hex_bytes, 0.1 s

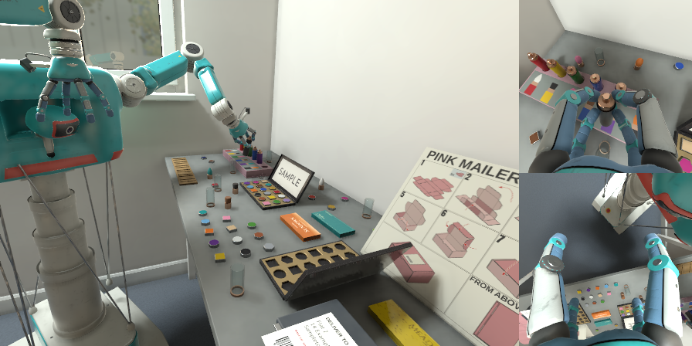R -430 95 651, 0 100 0, 63 0 78, 126, tips 0 -73 123, 72 0 123, 0 72 123, -72 0 123. L -39 262 1191, 48 68 56, 87 -46 -18, 28, tips 0 20 122, 18 0 122, 0 -22 122, -24 0 123. Base. Camera 402, 1 33 94, 100 -4 0

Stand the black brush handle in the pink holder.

7FC8008018008008000008008008008008008008008008008008008007508DC81F7608CE7A0E4A800800800800800800800800800800800800800800800
